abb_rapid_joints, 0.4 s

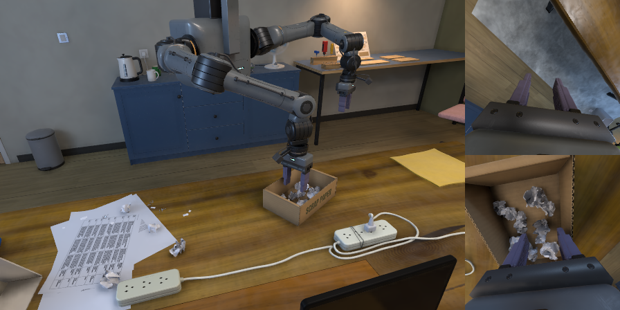R joints 90 19 -114 82 -66 3 61, 522 -113 63, 0 0 -100, -100 -4 0, 57. L joints 121 74 -129 113 -78 4 -47, 400 433 178, 0 0 -100, 11 -99 0, 45. Torso joints 391. Base. Camera 1016 -847 624, -66 60 -45, 69 73 -4
T_ROB_R: MoveAbsJ [89.9,18.6,-113.7,81.7,-66.5,3.2,61.4], vmax, fine, tool0;
T_ROB_R: g_MoveTo 57.4;
T_ROB_L: MoveAbsJ [121.2,73.7,-129.2,112.5,-78.4,4.4,-47.4], vmax, fine, tool0;
T_ROB_L: g_MoveTo 45.3;
Set_torso [391.2];
Set_base [0.0,0.0,0.0];

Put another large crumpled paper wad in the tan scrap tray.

T_ROB_R: MoveAbsJ [95.9,28.1,-111.9,91.2,-70.8,4.7,61.0], vmax, fine, tool0;
T_ROB_L: MoveAbsJ [121.5,73.7,-129.1,112.8,-78.8,4.6,-47.2], vmax, fine, tool0;
Set_torso [388.6];
